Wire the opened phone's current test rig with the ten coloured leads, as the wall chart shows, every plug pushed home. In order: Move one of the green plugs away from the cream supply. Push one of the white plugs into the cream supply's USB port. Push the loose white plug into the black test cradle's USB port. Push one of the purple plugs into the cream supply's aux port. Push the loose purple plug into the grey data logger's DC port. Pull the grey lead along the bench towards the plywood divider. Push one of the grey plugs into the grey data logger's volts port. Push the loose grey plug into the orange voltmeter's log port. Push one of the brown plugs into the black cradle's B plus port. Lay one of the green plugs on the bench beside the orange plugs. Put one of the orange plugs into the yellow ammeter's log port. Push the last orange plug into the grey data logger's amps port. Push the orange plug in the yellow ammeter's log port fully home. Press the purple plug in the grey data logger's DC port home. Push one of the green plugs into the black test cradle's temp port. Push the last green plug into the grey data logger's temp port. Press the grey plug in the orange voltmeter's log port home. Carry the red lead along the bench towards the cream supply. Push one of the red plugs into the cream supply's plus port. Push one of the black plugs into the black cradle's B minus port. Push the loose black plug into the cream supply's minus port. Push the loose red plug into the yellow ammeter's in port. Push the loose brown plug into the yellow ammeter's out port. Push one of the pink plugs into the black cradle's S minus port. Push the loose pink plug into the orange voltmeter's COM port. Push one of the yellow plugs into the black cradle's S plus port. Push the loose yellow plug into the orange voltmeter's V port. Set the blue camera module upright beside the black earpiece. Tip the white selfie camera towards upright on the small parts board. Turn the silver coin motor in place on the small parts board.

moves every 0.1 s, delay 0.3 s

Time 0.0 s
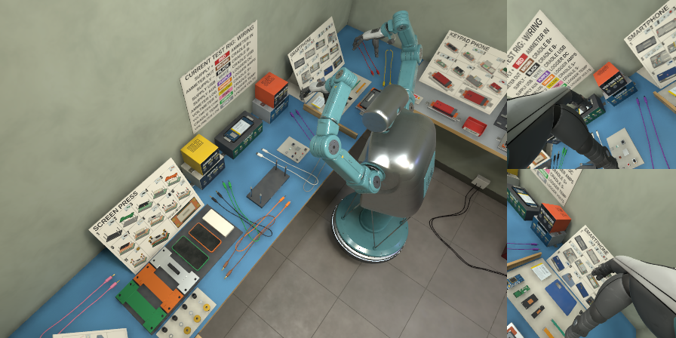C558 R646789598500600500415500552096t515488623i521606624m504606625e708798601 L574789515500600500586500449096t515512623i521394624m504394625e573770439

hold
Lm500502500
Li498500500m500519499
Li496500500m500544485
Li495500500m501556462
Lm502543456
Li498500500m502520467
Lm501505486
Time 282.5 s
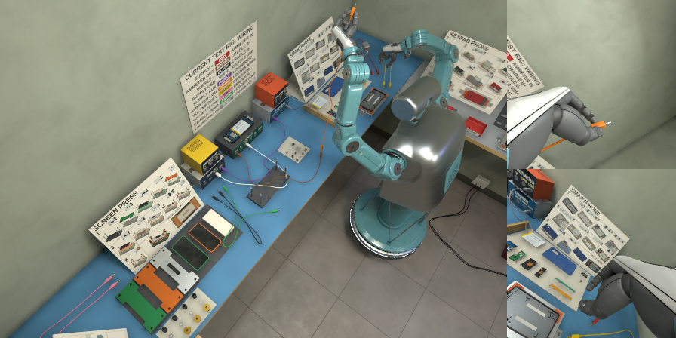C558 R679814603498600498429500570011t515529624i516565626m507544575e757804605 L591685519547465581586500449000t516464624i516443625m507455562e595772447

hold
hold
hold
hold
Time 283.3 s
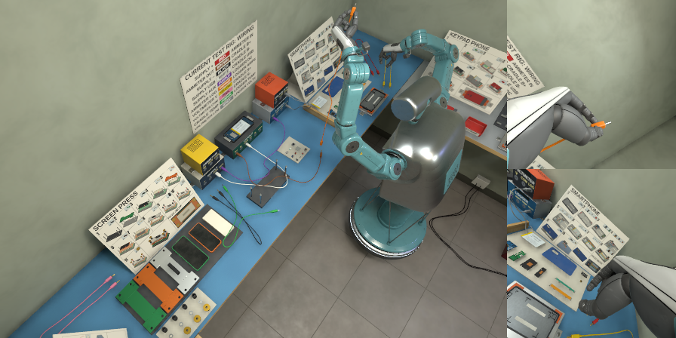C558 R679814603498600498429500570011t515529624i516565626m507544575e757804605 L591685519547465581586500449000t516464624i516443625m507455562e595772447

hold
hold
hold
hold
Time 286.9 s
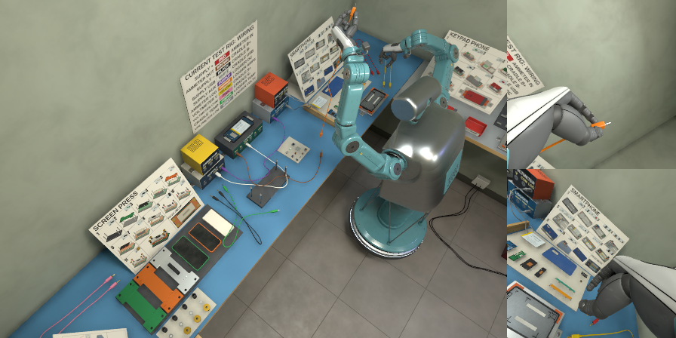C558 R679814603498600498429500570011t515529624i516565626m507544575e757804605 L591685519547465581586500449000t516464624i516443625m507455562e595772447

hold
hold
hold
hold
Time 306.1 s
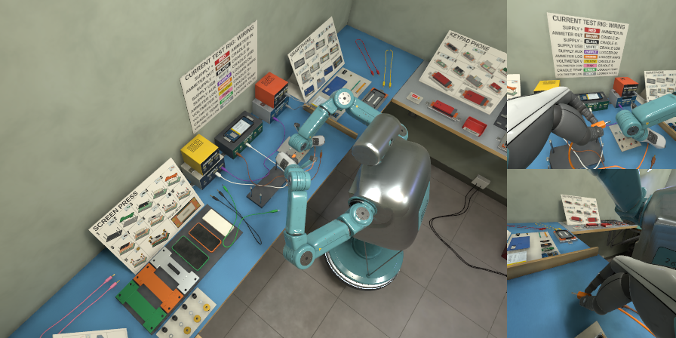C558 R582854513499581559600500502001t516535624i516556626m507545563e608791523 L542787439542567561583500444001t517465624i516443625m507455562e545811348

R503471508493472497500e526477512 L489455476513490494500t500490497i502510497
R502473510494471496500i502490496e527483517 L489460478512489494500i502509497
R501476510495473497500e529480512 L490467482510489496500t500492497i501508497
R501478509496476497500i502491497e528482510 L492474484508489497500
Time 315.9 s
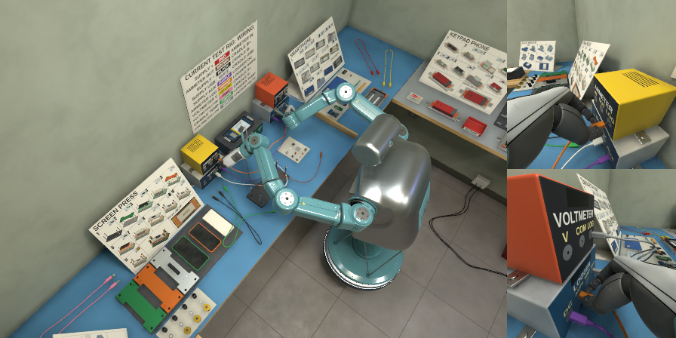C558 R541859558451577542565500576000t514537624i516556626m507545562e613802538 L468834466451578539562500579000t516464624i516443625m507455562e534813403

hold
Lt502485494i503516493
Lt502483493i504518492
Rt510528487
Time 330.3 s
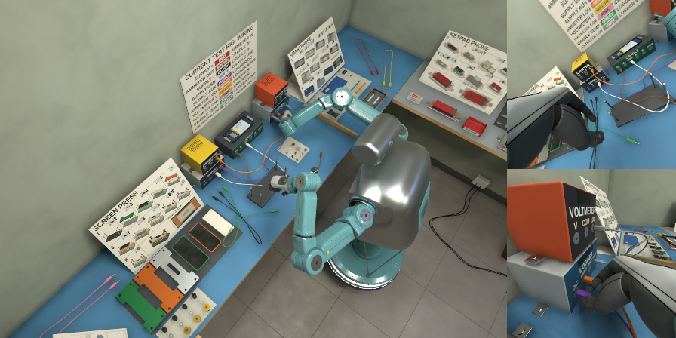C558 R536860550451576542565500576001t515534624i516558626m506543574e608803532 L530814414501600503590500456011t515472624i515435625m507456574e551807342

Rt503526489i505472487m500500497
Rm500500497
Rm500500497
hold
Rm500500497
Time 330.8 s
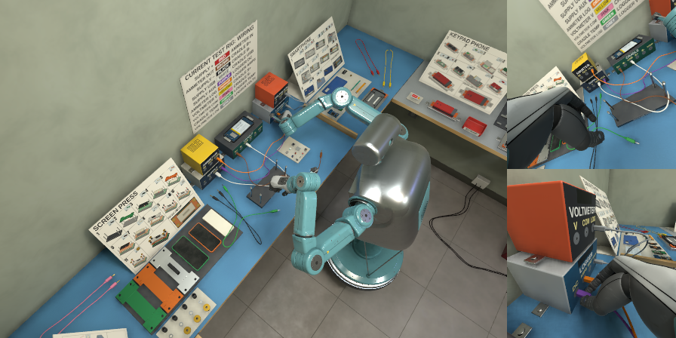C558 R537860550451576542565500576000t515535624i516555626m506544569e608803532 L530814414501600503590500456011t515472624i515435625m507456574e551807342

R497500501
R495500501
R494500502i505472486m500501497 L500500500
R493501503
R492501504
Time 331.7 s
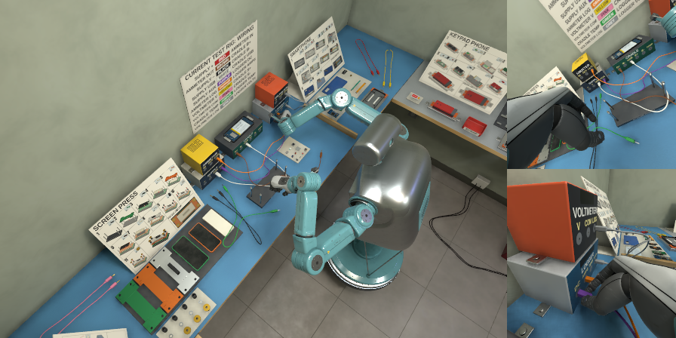C558 R535859551452577542565500576000t513537623i516556626m506545563e607804531 L530813414501600503590500456011t515472624i515435625m507456574e551807342

R499502501t503512496i502484494 L503504507501501498500
R503502499t500499500i500499500 L510508515503503497500
R503502499i500501500 L519513525507506495500
R503500499t499499500i500501500 L527516534510508492500
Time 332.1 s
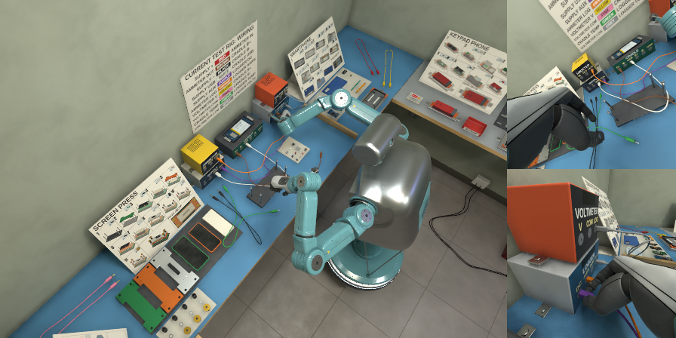C558 R535859551451577542565500576000t512538623i516557627m506545563e607804531 L531814414502600504590500456011t515472624i515435625m507456574e550807342

R505495496t499499500i500502500 L532520541511510491500
R510488493499499499500t500498500 L535522546512511490500e492504510
R521484490499495498500t501491500i499509498m500500502 L537523547513511489500e490504512
R531483489498490496500t502491500i499507498m500499507 L537523548514511489500e488507516
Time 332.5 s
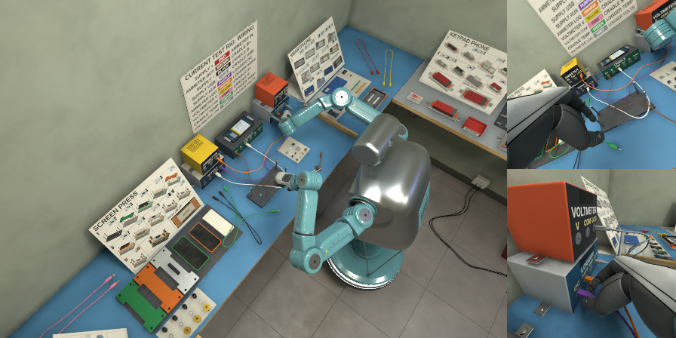C558 R536859550451576542565500576002t512535624i516559627m506545563e608803532 L540819427511598513585498447011t515472624i515435625m507456574e548809345

R539484491497483494500t502495501i499505499m500500506 L537523548514511489500e486509521
R544484494498478491500t502499501i500501500m500500503 L536523548513511489500e484510525
R544480499500474489500i500499500m500499504 L534522545512510490500
R541476503501472487500t501501500 L531520540512509491500
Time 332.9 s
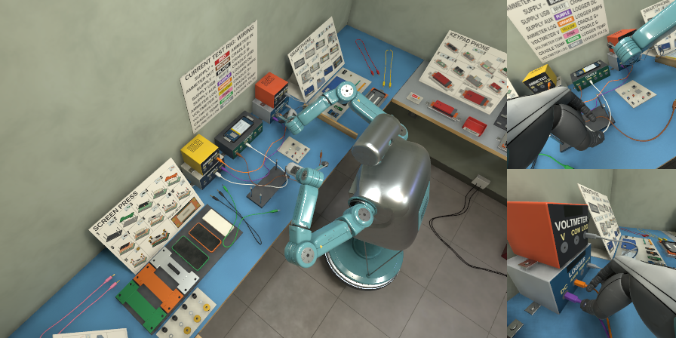C558 R546853545450579535556499583012t513528624i515566625m507544567e618794540 L556829447528592528575497434011t515472624i515435625m507456574e543811352

R539473505502471486500m500500505 L524515530509507494500
R538472505503470487500m500500502e563498526 L515510520506504496500
R538472505503471487500m500501502e562512527 L507505510
R538473505503471487500e558523524
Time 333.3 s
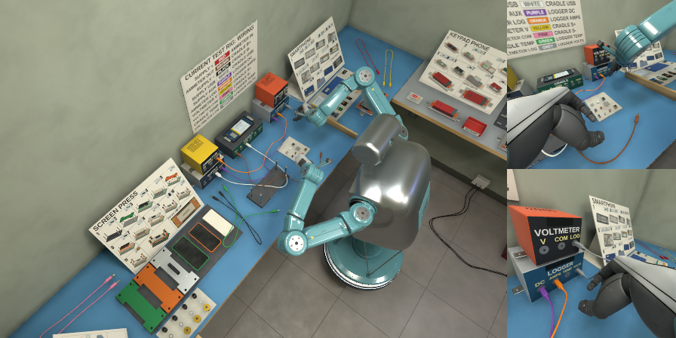C558 R564844544453587516520493598011t515528624i515566625m507543572e642786552 L570837465545582536564498423011t515472624i515435625m507456574e537816364

R538472505503471487500e554525518 L500500501501500500500
R538472505503471487500i500499500e548526513
R537472504503471487500e540524508
R537473504503471487500e535520504
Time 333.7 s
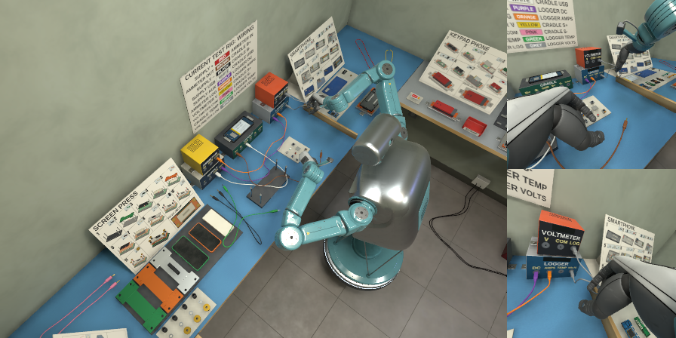C558 R581833546466594503476488596011t515528624i515566625m507544574e667793562 L573839469548579538563500422011t515472624i515435625m507456574e536818366

R536474504503471487500e528516501
R534475503503473488500e520511500
R526480502502479490500
R518486502501485493500
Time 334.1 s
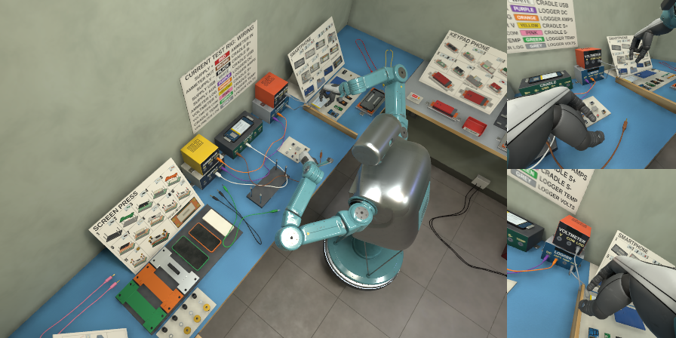C558 R598821547484599497437492578011t515528624i515565625m507544574e682802564 L573839469548579539563500422011t515472624i515435625m507456574e536818366

R509493501501492496500
hold
hold
hold
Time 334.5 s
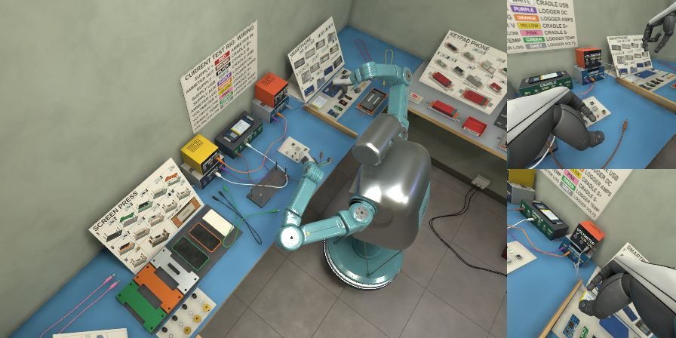C558 R608814548497600497418500557011t515528624i515565625m507544574e686804563 L573839469548579539563500422011t515472624i515435625m507456574e536818366

B500502499
B498508497
B496516493
B495525489
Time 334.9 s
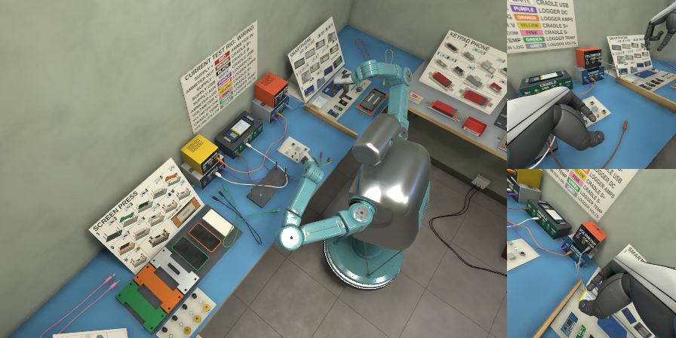C558 R608814548498600497417500556011t515528624i515565625m507544574e686803563 L573839469548579539563500422011t515472624i515435625m507456574e536818366

R500500499 B494534485
B492542482
B490548480
B489554477
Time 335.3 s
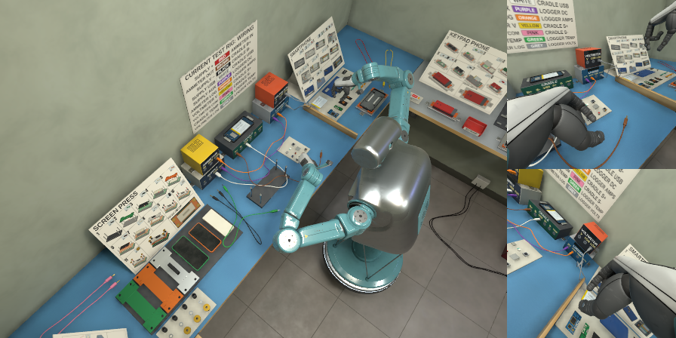C558 R609814540498600497419500559011t515528624i515565625m507544574e687803553 L571839463549579537560500420011t515472624i515435625m507456574e531818360

B489559475
B489563473
B488565472
B487567471
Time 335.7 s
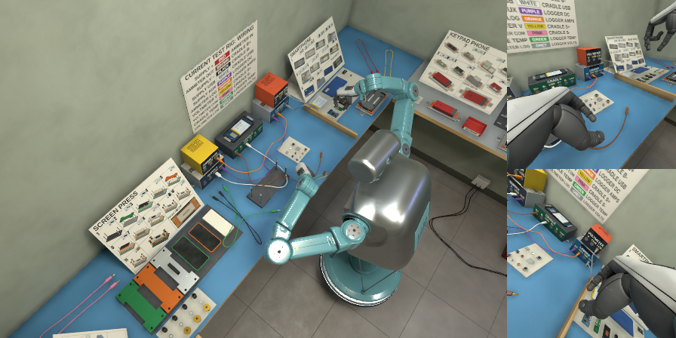C558 R609814525498600497423500564011t515528624i515565625m507544574e688804529 L567839449551579534555500417011t515472624i515435625m507456574e519818348

B487568470
B488568471
B488566472
B488563473
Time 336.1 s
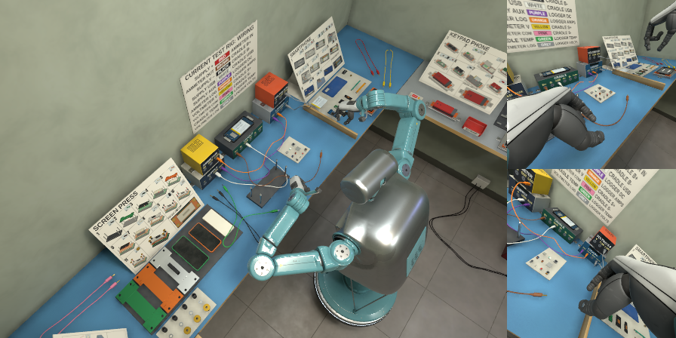C558 R608814502497600498429500570011t515528624i515565625m507544574e687804499 L559839430554579530548500412011t515472624i515435625m507456574e502818334

B489559474
L500500500 B490554477
B491547479
B492541482
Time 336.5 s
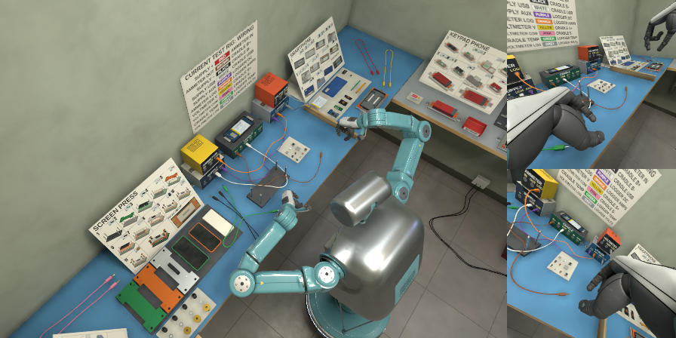C558 R605814480497600498435500576011t515528624i515565625m507544574e683804471 L550839413556579525540500408011t515472624i515435625m507456574e485818321

B493534485
B495526489
B496517493
B498508496
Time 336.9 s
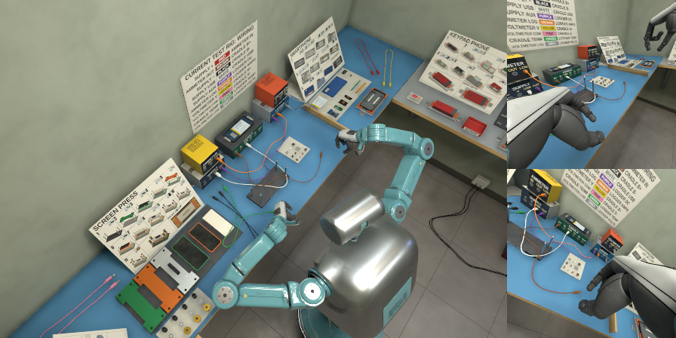C558 R601814464497600498440500580011t515528624i515565625m507544574e679804453 L542839401558579521535500406011t515472624i515435625m507456574e473818314

hold
hold
hold
hold
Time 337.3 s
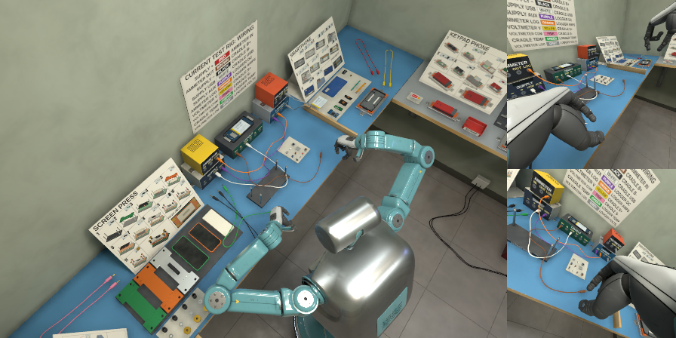C558 R600814460497600498441500581011t515528624i515565625m507544574e678803448 L540839397558579520533500405011t515472624i515435625m507456574e470818312

hold
L499501501
L495503504
L490506508
L482511514
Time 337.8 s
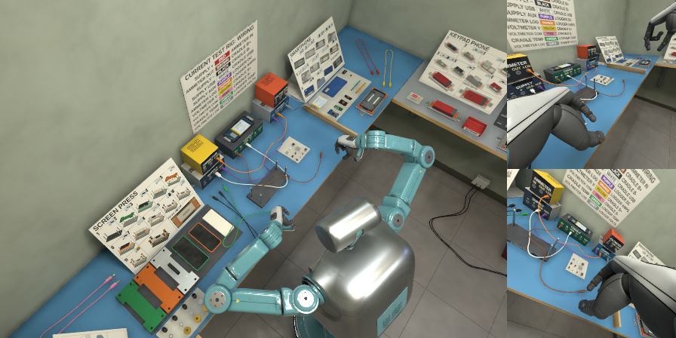C558 R600814460497600498441500581011t515528624i515565625m507544574e678803448 L540839397558579520533500405011t515472624i515435625m507456574e470818312

L475515519
L469519524
L466521527
L467521526500500500500
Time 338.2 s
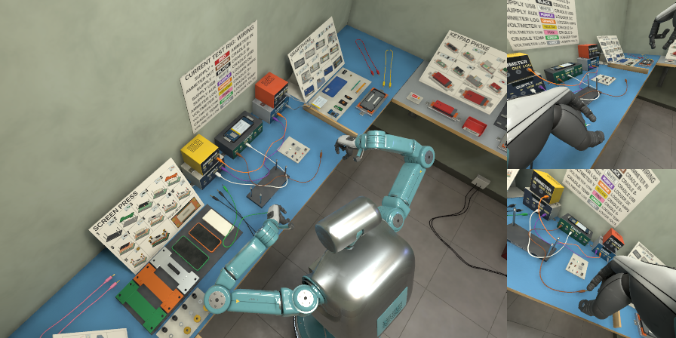C558 R600814460497600498441500581011t515528624i515565625m507544574e678803448 L535842402558579520533500405011t515472624i515435625m507456574e470821312

L471518522
L479513516e500503505
L486508511
L493503506
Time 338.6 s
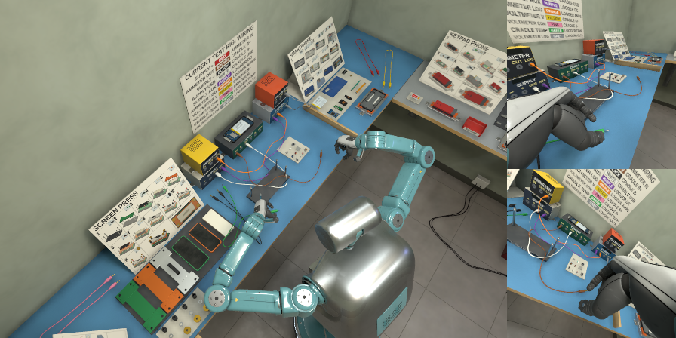C558 R600814460497600498441500581011t515528624i515565625m507544574e678803448 L521851412558579520532500405011t515472624i515435625m507456574e470827314

hold
hold
hold
L505505500
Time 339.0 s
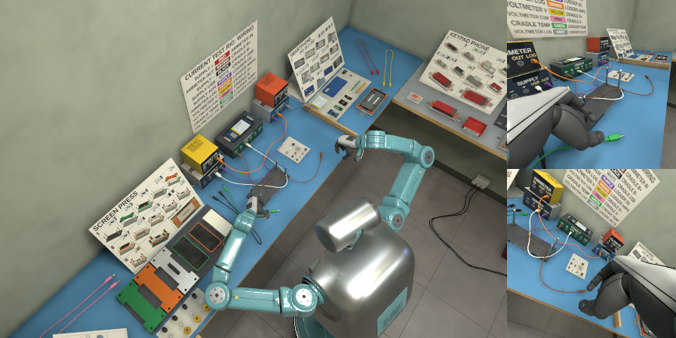C558 R600814460497600498441500581011t515528624i515565625m507544574e678804448 L516854416558579520532500405011t515472624i515435625m507456574e470827316

L511511502
L518517503500501500500
L521519504
L516518503
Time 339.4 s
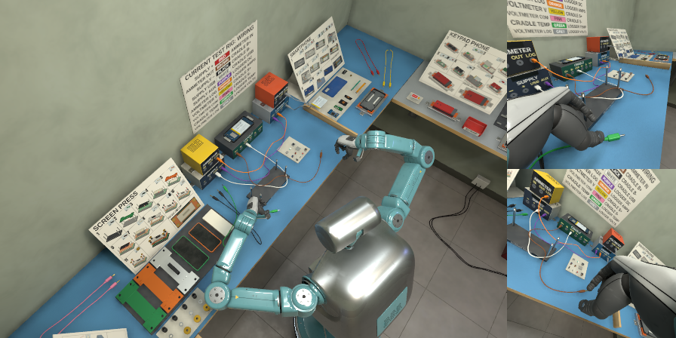C558 R600814460497600498441500581011t515528624i515565625m507544574e678804448 L518856417558579520533500405011t515472624i515435625m507456574e470828317

L510516502
L505514501
L503510500
L502506500
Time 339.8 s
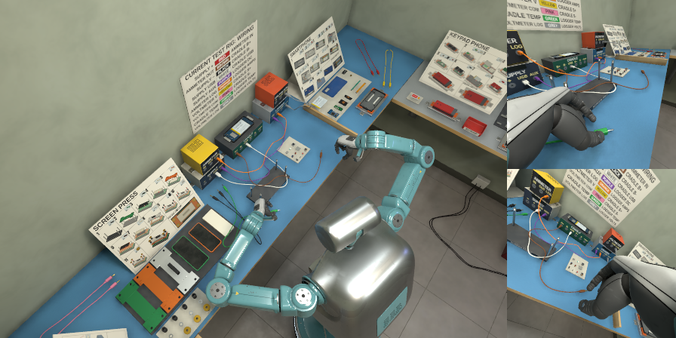C558 R600814460497600498441500581011t515528624i515565625m507544574e678804448 L525863418558579519532500405011t515472624i515435625m507456574e471832320

hold
hold
Lt500498500i500503500
Lt500496500i500505500
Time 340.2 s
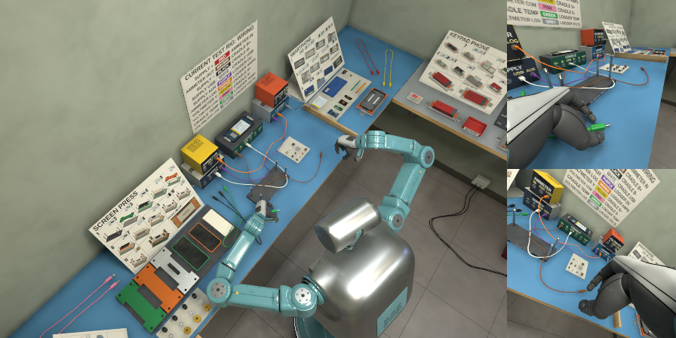C558 R600814460497600498441500581011t515528624i515565625m507544574e678804448 L526866418558579520532500405011t515472624i515435625m507456574e471833320

Li500505500
Lt499496500i500505500
Lt499496500i500505500
Li501506500
Lt500496500i501506500
Lt499497500i500504500
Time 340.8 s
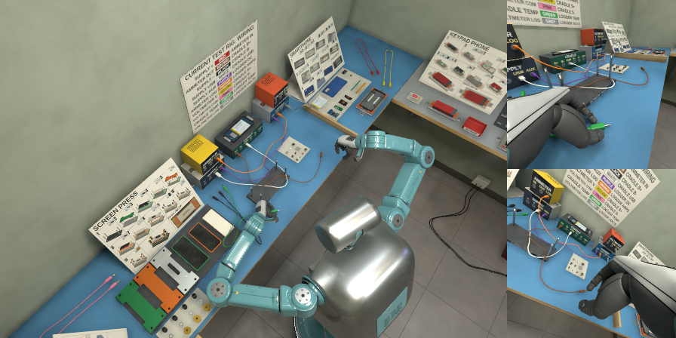C558 R600814460497600498441500581011t515528624i515565625m507544574e678804448 L526866418558579519532500405005t516468624i516440626m507456574e471833320

Lt500493498i501507497
Lt500486495i502513494m500500497
Lt501481493i503518492
Lt500487496i502511496m500500497
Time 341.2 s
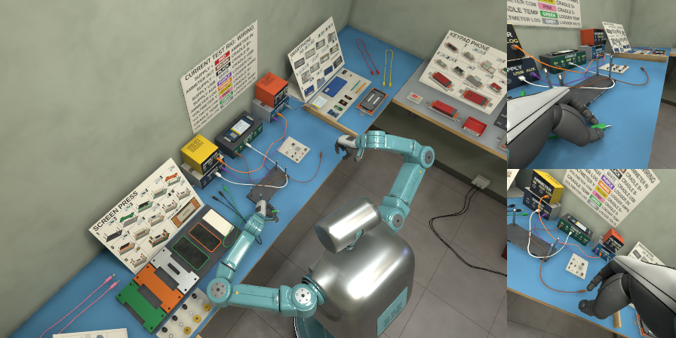C558 R600814460497600498441500581011t515528624i515565625m507544574e678804448 L526866418558579519532500405002t516467625i516444626m507456574e471833320

Lt500493498i501507498m500500497
Lm500500497
L500499500m500500497
L499494498m500500497
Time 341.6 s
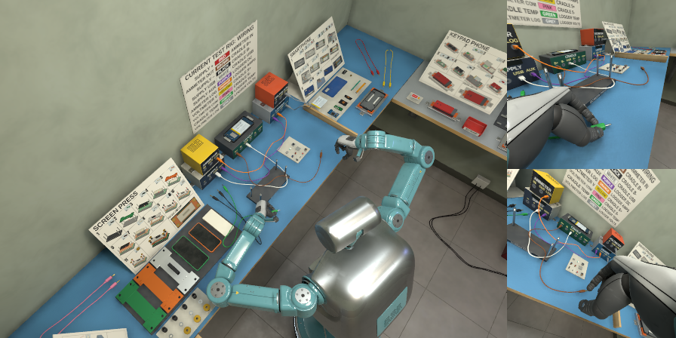C558 R600814460497600498441500581011t515528624i515565625m507544574e678804448 L526866418558579519532500405000t516466624i516444626m507456570e471833320

L499487496
L498480494500499500500m500500497
L496475492500498499500
L493468489501497496500m500500497
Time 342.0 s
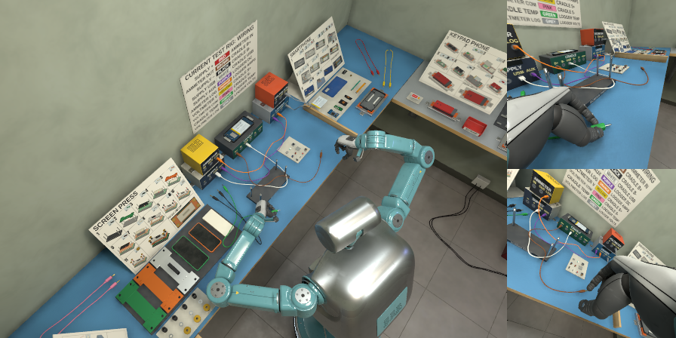C558 R600814460497600498441500581011t515528624i515565625m507544574e678804448 L525864417558579520532500405001t516466624i516444626m507456567e471832320

L490462486503495494500
L488459484503493493500e498485473
L486459483503492492500e500485472
L485458483505492490500e502488471
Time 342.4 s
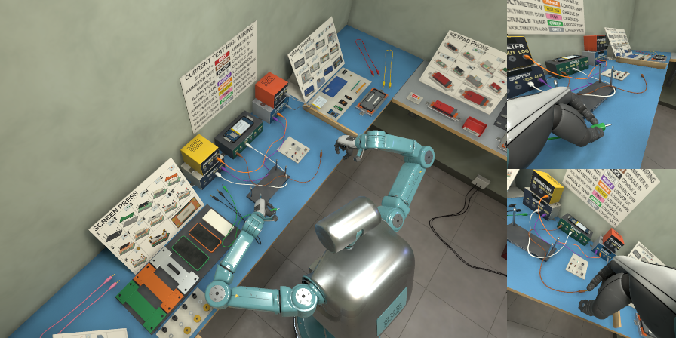C558 R600814460497600498441500581011t515528624i515565625m507544574e678804448 L523853414560576523535500406001t516466624i516444626m507456564e470827314

L483457482506492489500
L479457480508492488500
L477457478510491486500
L475457477511491485500t500492497i501509496m500499499
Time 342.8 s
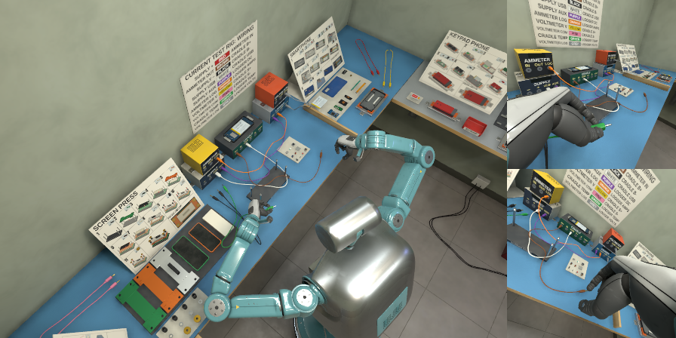C558 R600814460497600498441500581011t515528624i515565625m507544574e678803448 L517835407566566535546501411001t516466624i516444626m507456563e471822301

L475457477511491485500t500493498i501508497
L475458478510491485500
L476458479510491486500
L478457481510492487500
